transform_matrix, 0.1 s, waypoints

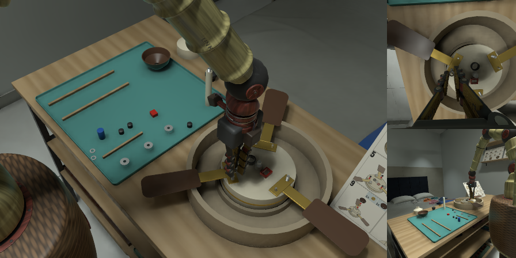R 541 -158 120, -1 1 -100, 100 8 -1, 13. Base. Camera 135 -542 868, 40 54 -74, 79 -61 -1
matrix: -0.079 0.997 -0.007 0.541 0.997 0.079 0.010 -0.158 0.011 -0.006 -1.000 0.120; gripper: 0.013
base: 0.000 0.000 0.000

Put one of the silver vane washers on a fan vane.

matrix: -0.075 0.997 0.002 0.541 0.997 0.075 0.001 -0.159 0.001 0.002 -1.000 0.108; gripper: 0.000
